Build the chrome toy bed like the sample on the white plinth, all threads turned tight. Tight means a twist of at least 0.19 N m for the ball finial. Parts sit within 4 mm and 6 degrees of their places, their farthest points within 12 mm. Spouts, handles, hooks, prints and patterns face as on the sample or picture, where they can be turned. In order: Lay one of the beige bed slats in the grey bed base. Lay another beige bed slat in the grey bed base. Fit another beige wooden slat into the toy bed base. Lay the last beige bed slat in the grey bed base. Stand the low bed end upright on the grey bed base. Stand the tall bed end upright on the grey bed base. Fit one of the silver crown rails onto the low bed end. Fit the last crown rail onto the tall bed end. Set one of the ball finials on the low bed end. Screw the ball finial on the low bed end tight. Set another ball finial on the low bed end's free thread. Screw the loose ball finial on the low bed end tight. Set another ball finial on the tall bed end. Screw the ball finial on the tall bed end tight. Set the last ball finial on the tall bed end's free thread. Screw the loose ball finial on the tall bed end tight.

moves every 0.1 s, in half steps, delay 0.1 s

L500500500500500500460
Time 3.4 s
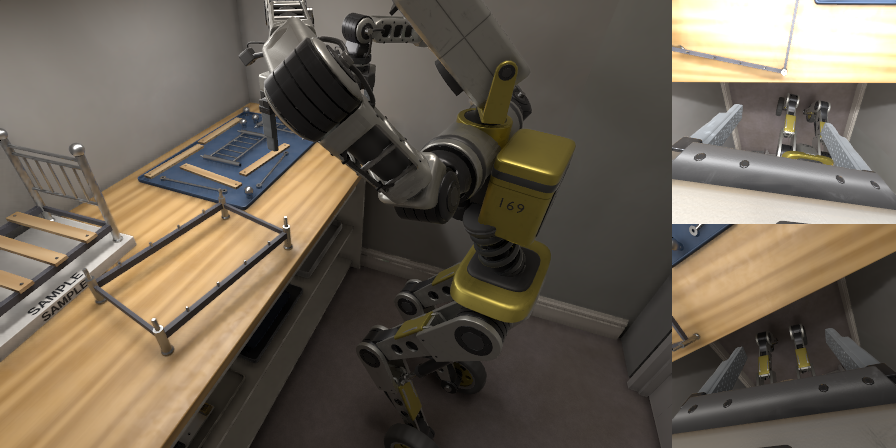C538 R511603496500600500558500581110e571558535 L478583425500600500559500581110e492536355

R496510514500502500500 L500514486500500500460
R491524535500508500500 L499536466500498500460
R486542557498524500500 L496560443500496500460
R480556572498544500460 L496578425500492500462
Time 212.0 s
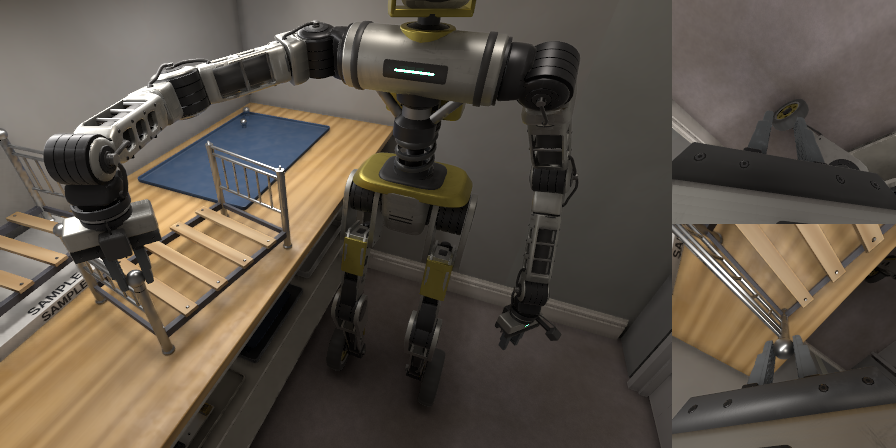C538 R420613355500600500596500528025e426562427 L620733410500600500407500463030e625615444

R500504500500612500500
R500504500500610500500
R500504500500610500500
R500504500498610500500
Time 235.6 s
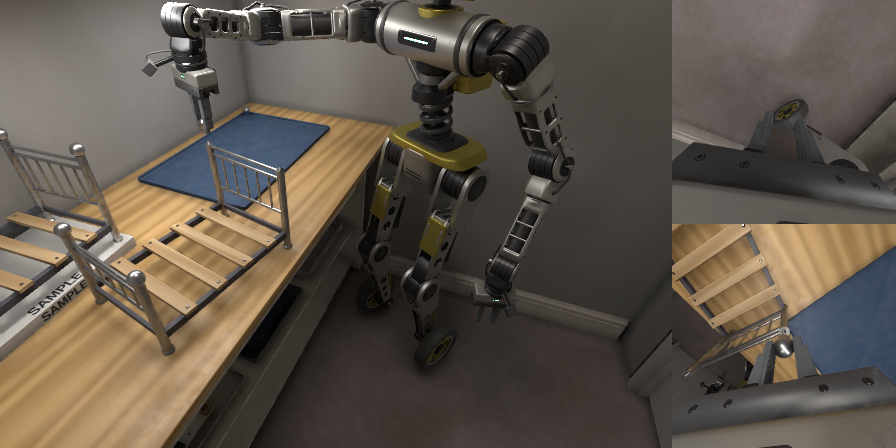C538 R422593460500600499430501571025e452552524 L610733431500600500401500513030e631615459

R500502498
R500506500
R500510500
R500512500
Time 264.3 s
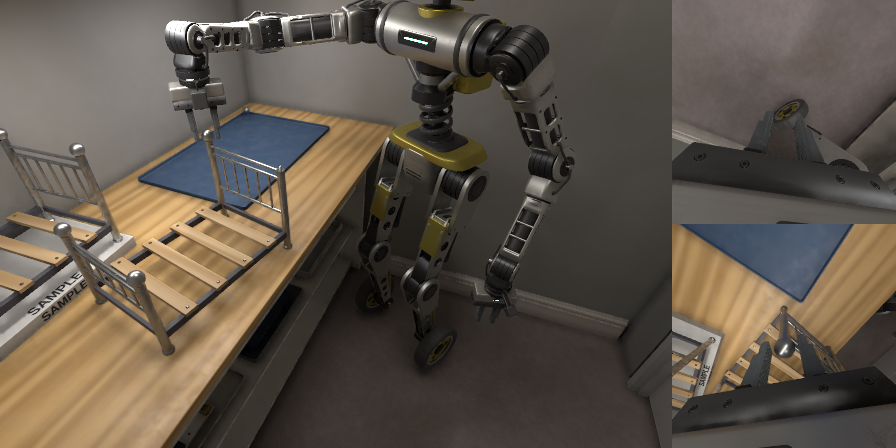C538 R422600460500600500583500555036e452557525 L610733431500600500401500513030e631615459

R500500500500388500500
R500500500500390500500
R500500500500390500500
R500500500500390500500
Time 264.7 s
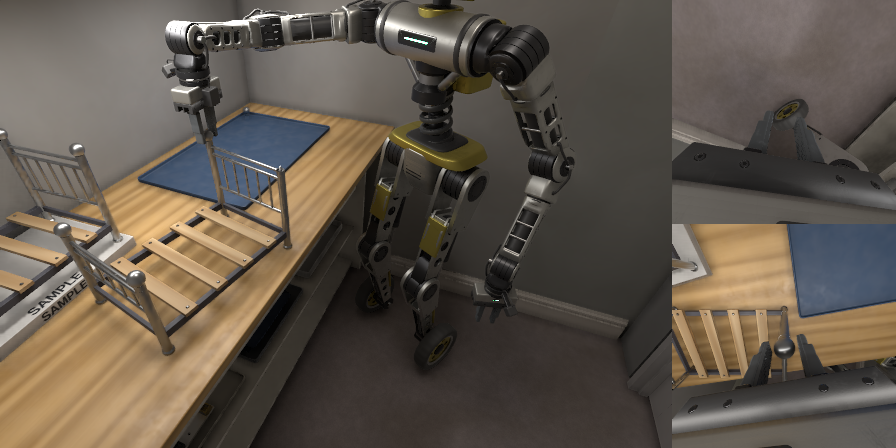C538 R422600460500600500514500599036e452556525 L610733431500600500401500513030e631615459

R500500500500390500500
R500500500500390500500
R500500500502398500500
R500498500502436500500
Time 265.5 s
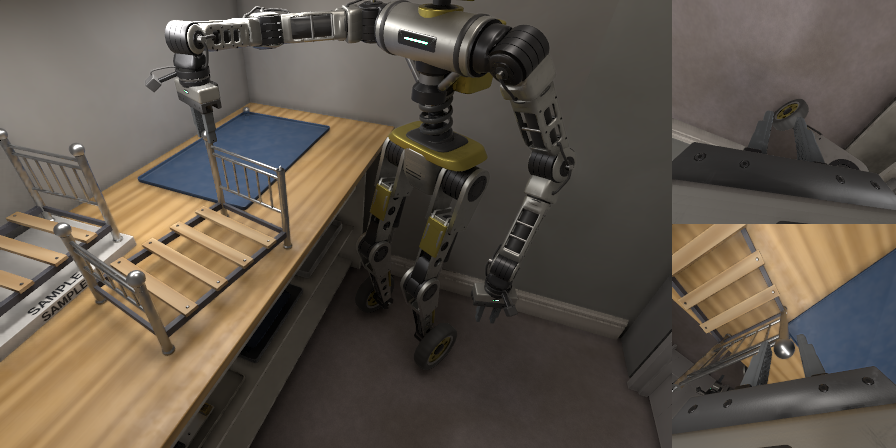C538 R422600460500600500430500572031e452554525 L610733431500600500401500513030e631615459

hold
hold
R500500500500508500500
R500502500500548500500
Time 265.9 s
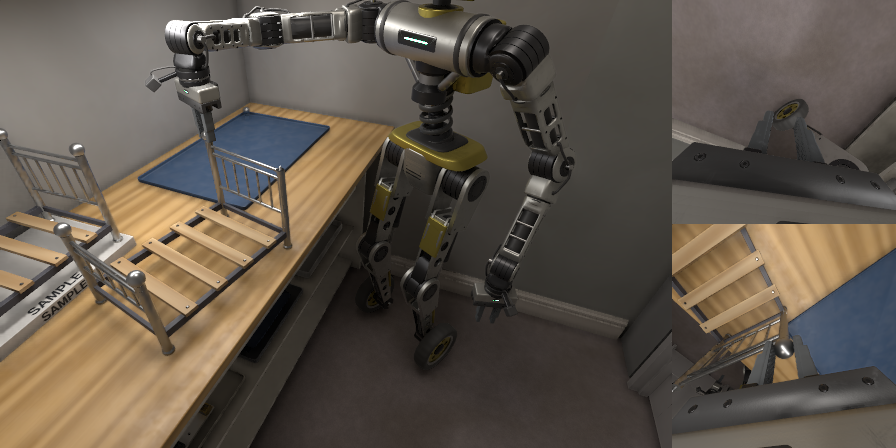C538 R422600460500600501432500573026e452554525 L610733431500600500401500513030e631615459

R500502500500590500490
R500504500500608500500
R500504498500606500500e502512498
R500500500500490500500
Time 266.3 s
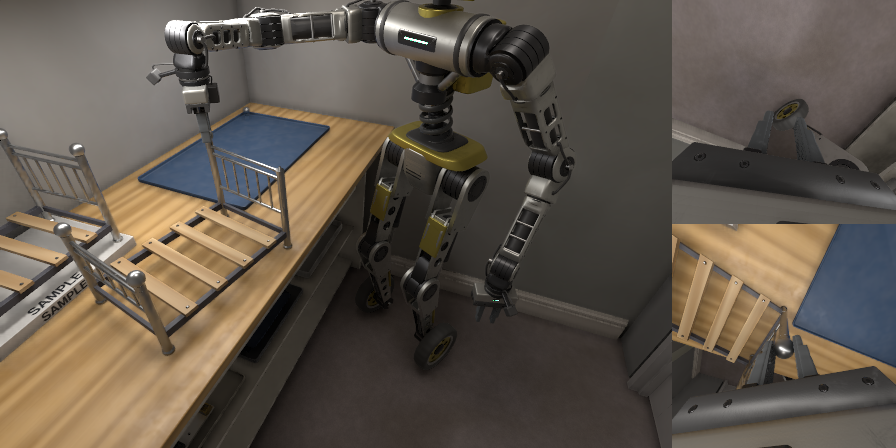C538 R422600460500600501495499600025e452555524 L610733431500600500401500513030e631615459

hold
R502500500500476500500
hold
hold
R500500500500496500514
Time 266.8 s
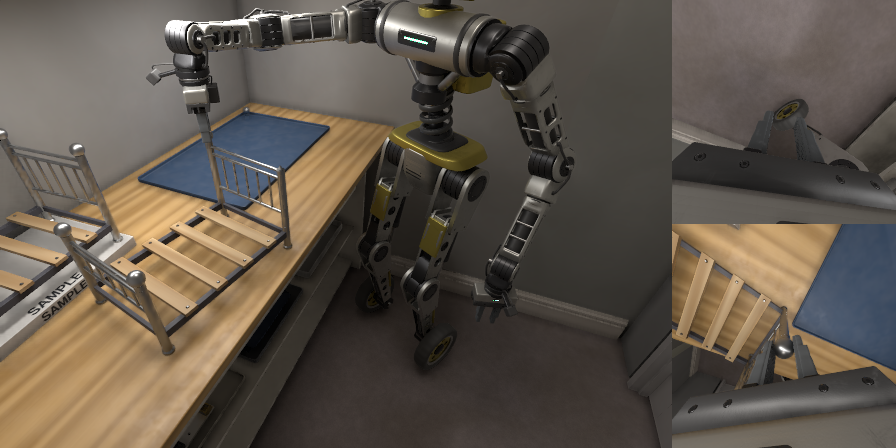C538 R422600460500600500474500597025e452556525 L610733431500600500401500513030e631615459

hold
hold
hold
R500498500
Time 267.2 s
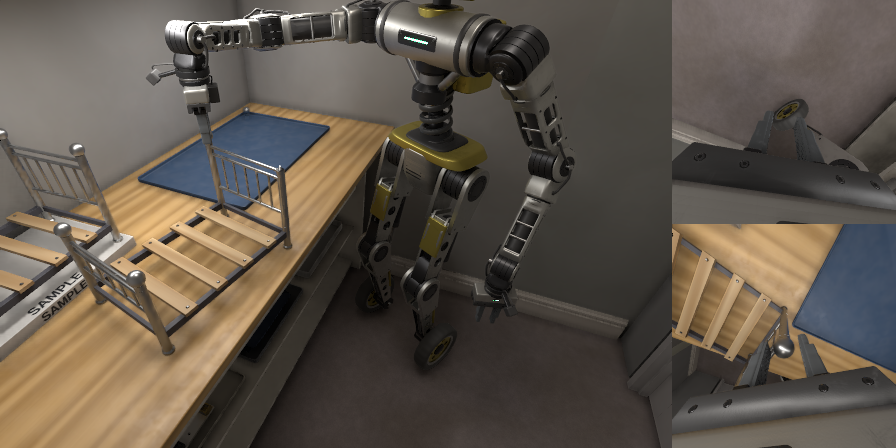C538 R422600460500600500473500596039e452556525 L610733431500600500401500513030e631615459

R502482502
R503460506
R510456534500504500500
R517466567500506498500
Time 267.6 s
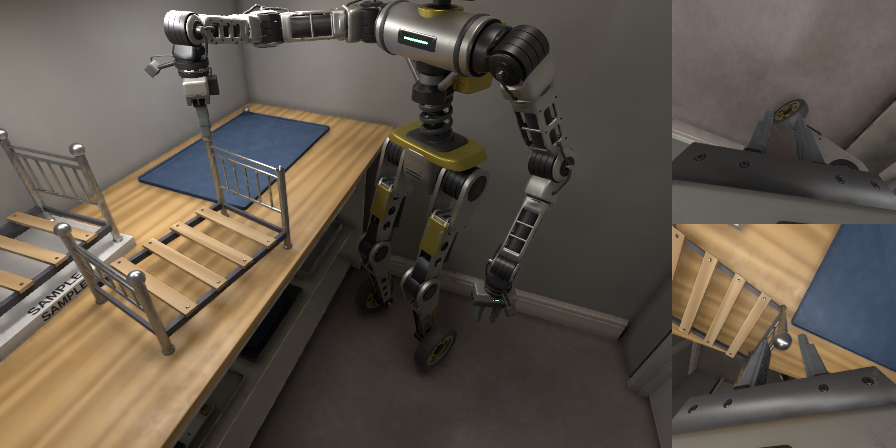C538 R423594463500600500474499596039e451553528 L610733431500600500401500513030e631615459

R515484601500512500500
R508502620500520500500
R499518627502528500500e502510623
R491528628504534503506e512504619
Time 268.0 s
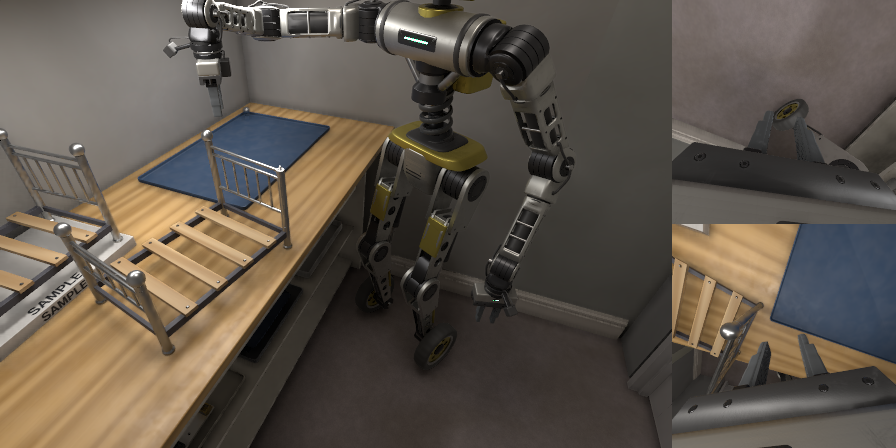C538 R425593487499600501488499599039e449555553 L610733431500600500401500513030e631615459

R485536627504536503500e522512610
R479540624504536503500e530512605
R476542622503536504500
R476544620505534505500
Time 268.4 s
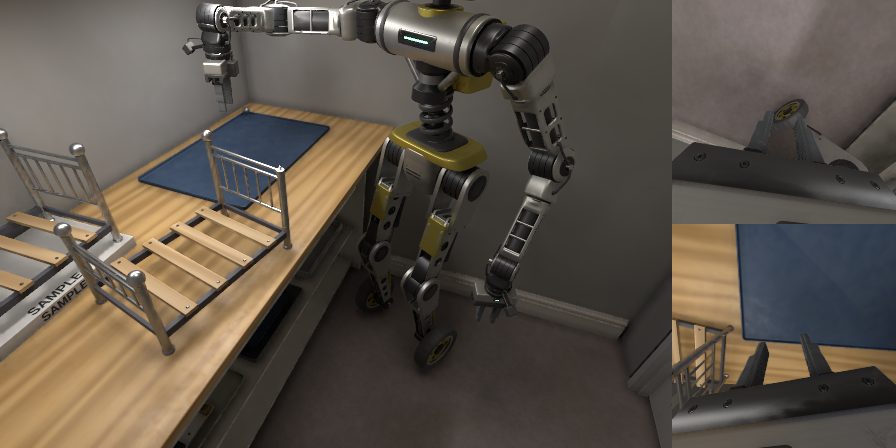C538 R421602514497600504515497599045e456556576 L610733431500600500401500513030e631615459

R474546618505534505500
R470548617507534507500
R470548617507534507500
R472548619507532507500
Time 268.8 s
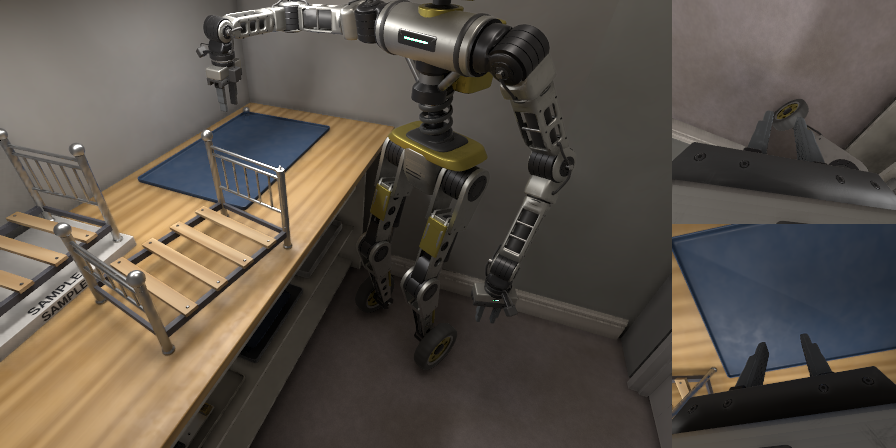C538 R416612540494599509540494591045e465556591 L610733431500600500401500513030e631615459

R472548619507532509500
R472548619507532509500
R474546620507532509500
R476544620507532511500
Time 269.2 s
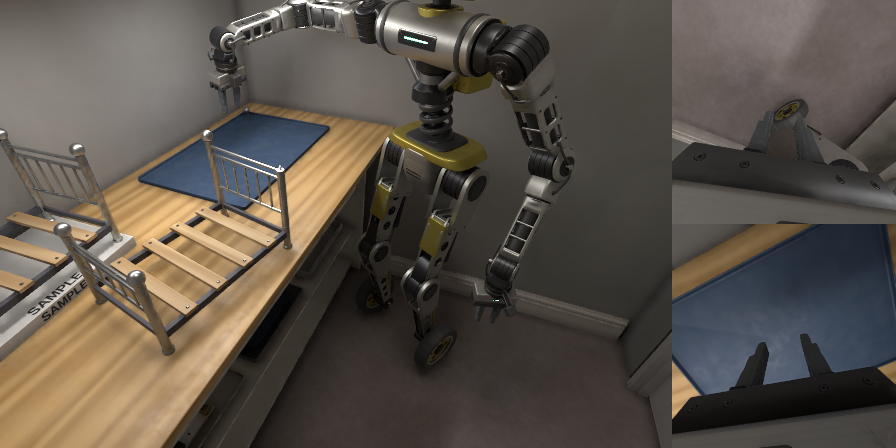C538 R410623567491598516562493578045e472555599 L610733431500600500401500513030e631615459

R476542620507532511500
R478542622507530511500
R482540623509530511500
R485536625509532511500
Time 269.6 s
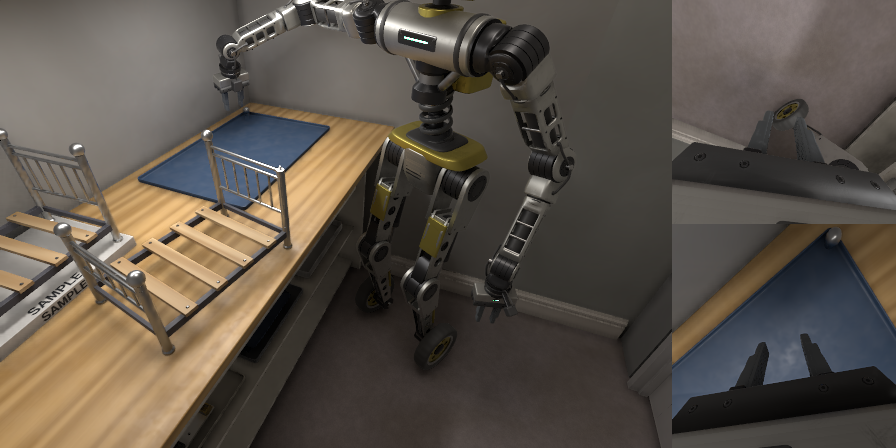C538 R405632594488596524579495561045e476553603 L610733431500600500401500513030e631615459

R487532625507530511500
R491528626505526509500
R498524623503518506500
R504520620503510504500
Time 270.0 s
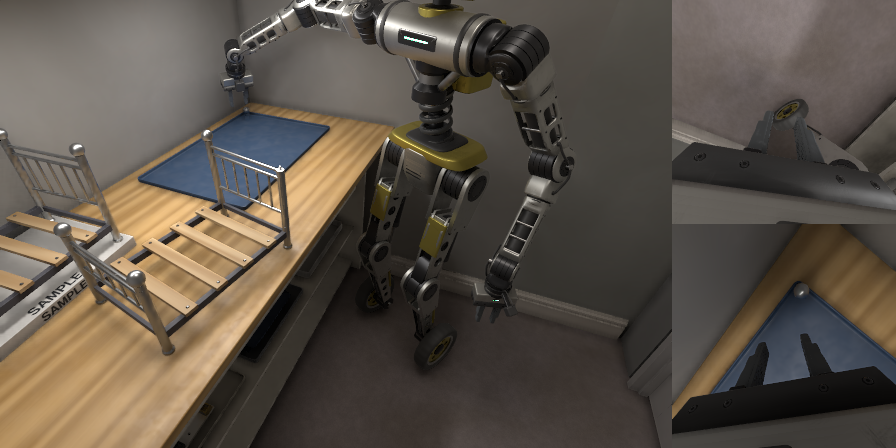C538 R404639621487595530590498544045e475555602 L610733431500600500401500513030e631615459

R505516596501506504500
R506516561
R504512531
hold
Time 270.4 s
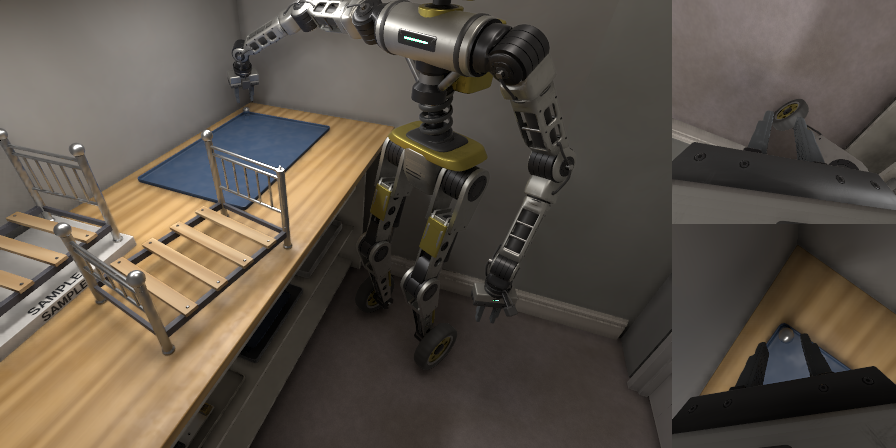C538 R405642637486594531591500542045e474557601 L610733431500600500401500513030e631615459

hold
hold
R500520500
R498542502502500502500
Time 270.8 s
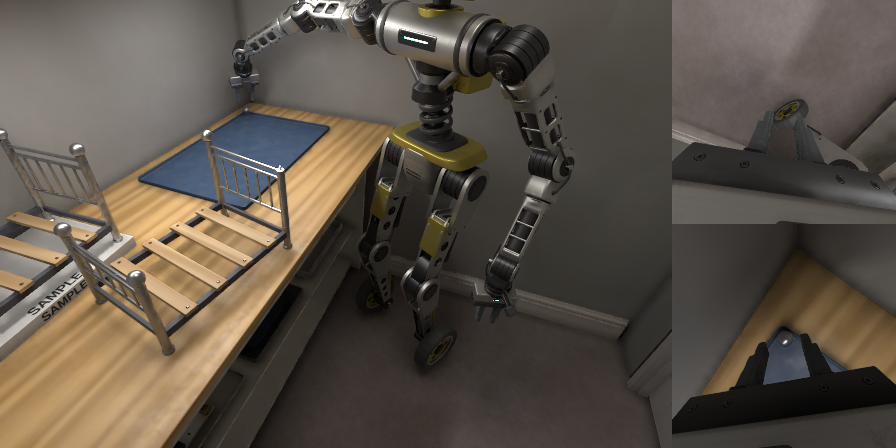C538 R405643637486594531591499542045e473558600 L610733431500600500401500513030e631615459

R496550501
R497544504
R499532504
R500520502
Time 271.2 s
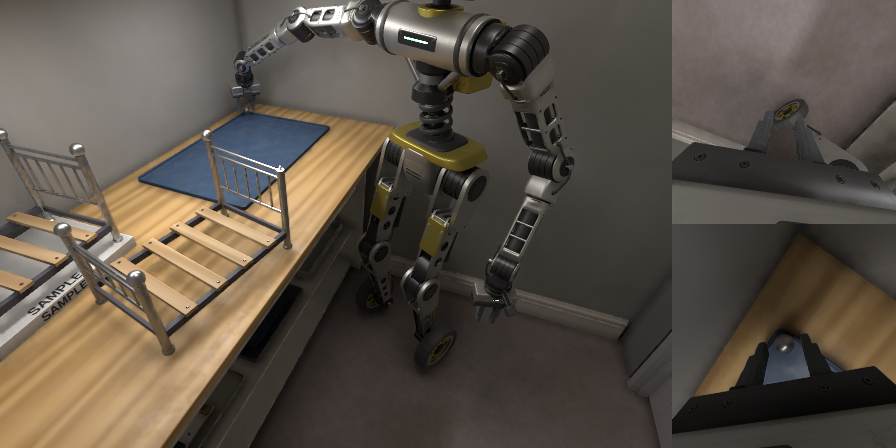C538 R405653638486594532591500542045e470565596 L610733431500600500401500513030e631615459

hold
R500502500
R500500500500500500460
R500500500500500500460
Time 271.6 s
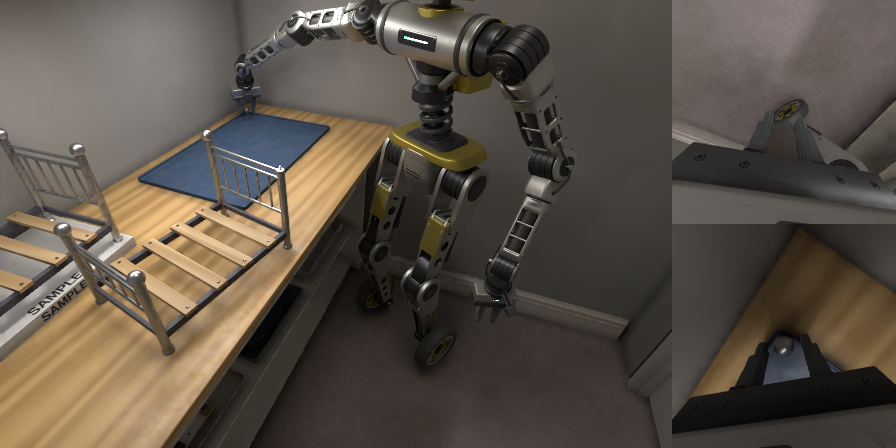C538 R405654638485594531591500542034e470566595 L610733431500600500401500513030e631615459

R500500500500500500466
hold
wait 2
R501480496
R502464488
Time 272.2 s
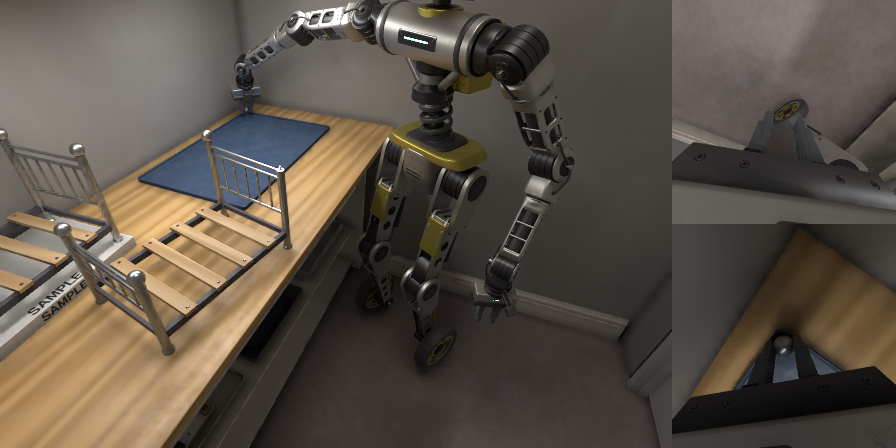C538 R405653637486594532591500542026e470565596 L610733431500600500401500513030e631615459

R503464460500502500500
R506474426500502498500
R510478398501496496500
R514478383503490496500
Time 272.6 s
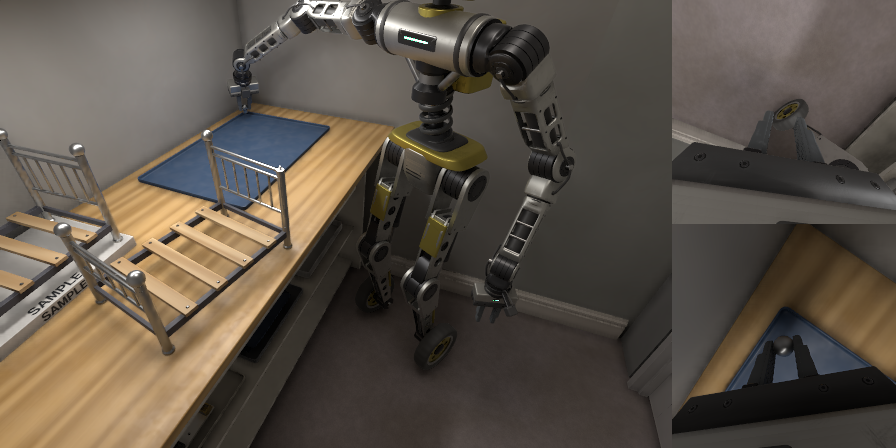C538 R406646623487594532591499542026e475556601 L610733431500600500401500513030e631615459

R517476375503482496500
R517476373503474496500
R519476375503464494500
R523478374501458492500
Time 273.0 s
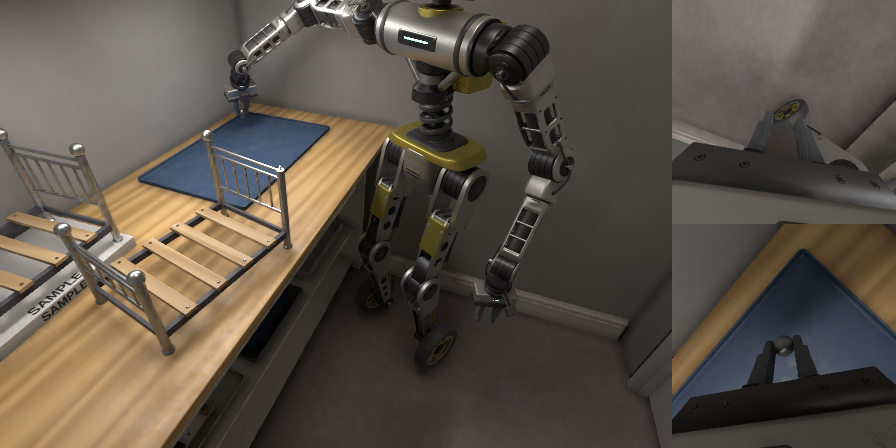C538 R409640595483593532580495559026e476553603 L610733431500600500401500513030e631615459

R525476374501456492500
R529474377501456494500
R531472377501456494500
R532470379499454492500
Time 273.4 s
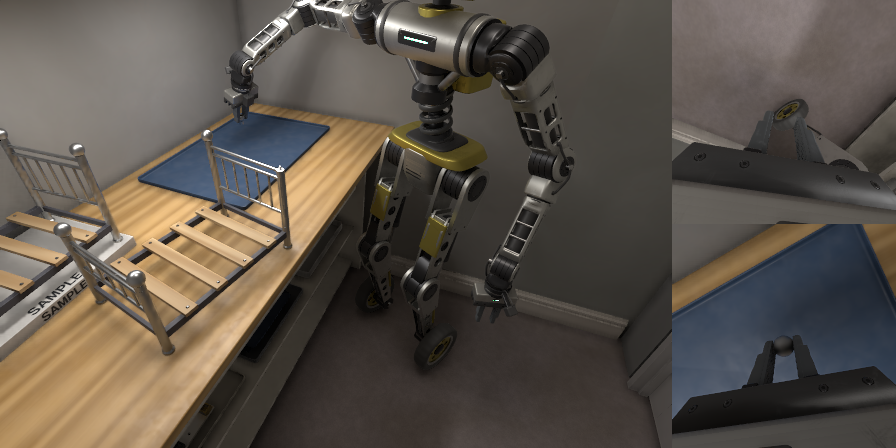C538 R415634568477594526556491582026e474555601 L610733431500600500401500513030e631615459

R537470378499454492500
R538470380499454494500
R540468380497454494500
R542466381497454494500e467512463
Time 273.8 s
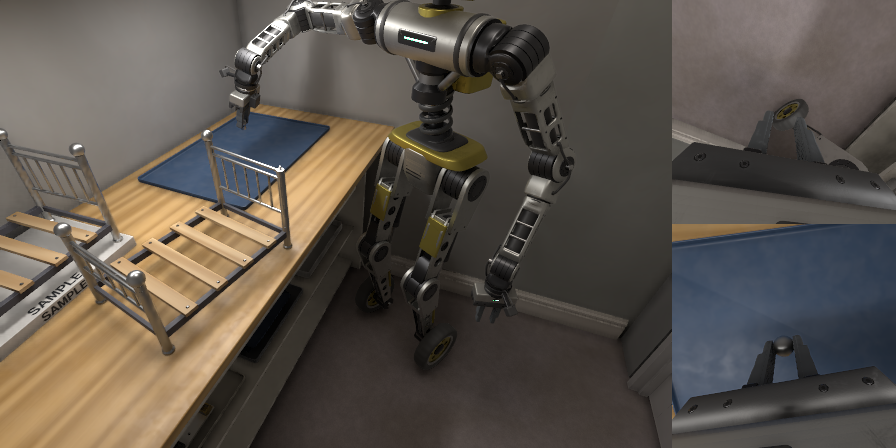C538 R423627542475595516523490597026e469559596 L610733431500600500401500513030e631615459

R544464383497454496500
R544462383495452495500
R546464383495450495500
R546462383494450497500
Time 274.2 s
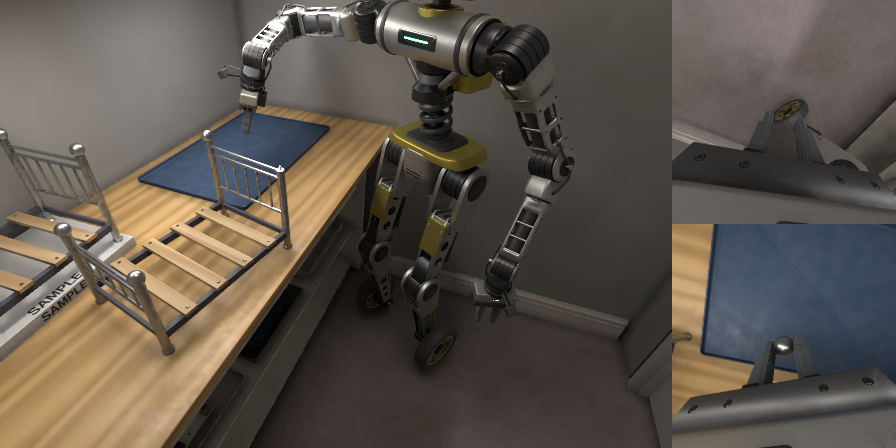C538 R433619516474597504486493599026e461562584 L610733431500600500401500513030e631615459

R546462381494450499500
R548462381494450499500
R550460384492450499500
R548460385492450499500e475496418
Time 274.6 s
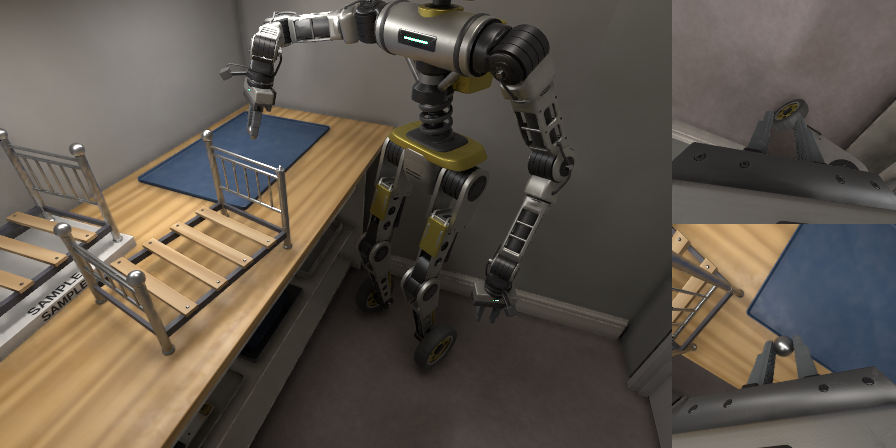C538 R443611490476596489450497587026e453564567 L610733431500600500401500513030e631615459

R548460385494448499500e478488408
R550460384494448501500e484492405
R550460384492448501500
R550458384494450501500
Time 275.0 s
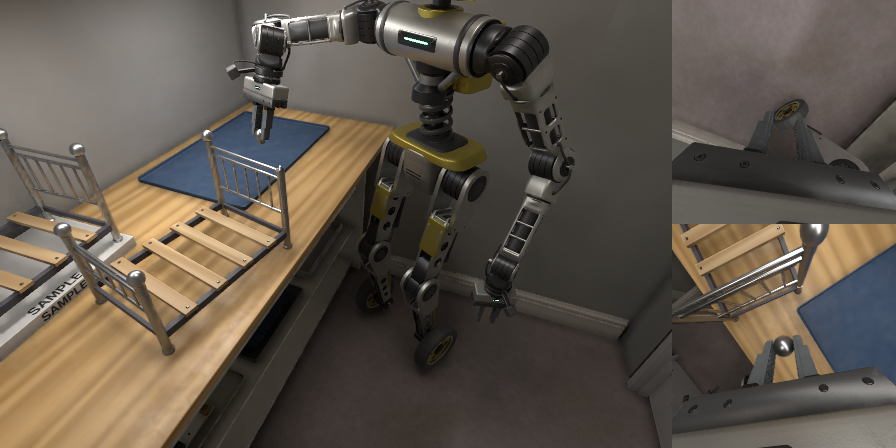C538 R454602464482596477420500561026e449562547 L610733431500600500401500513030e632615459

R550460386494454503500
R547462387494462503500
R545464393496472501500
R539470402498482502500
